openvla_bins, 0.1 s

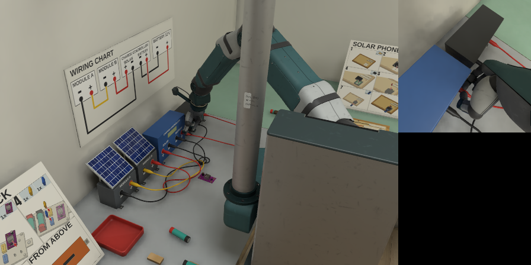R -52 10 1409, -42 89 18, 34 -2 94, 0, tips 15 34 107, 19 53 109, 7 45 63. Base. Camera 811, 0 -84 -54

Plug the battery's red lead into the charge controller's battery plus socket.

126 128 129 128 128 128 0 128 128 128 128 128 128 128 128 128 128 128 128
